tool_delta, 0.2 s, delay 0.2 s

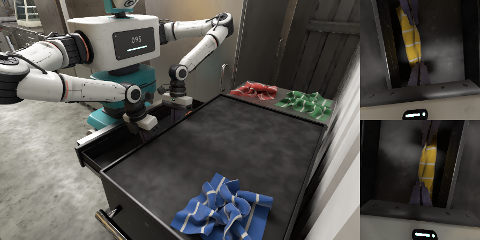R -109 508 601, 20 97 11, 78 -9 -61, 3. L -20 509 715, -5 97 -22, -79 10 61, 4. Base. Camera 1382, 0 53 85, 100 0 0

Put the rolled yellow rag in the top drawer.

R500511502497500499502 L500488501502500501496
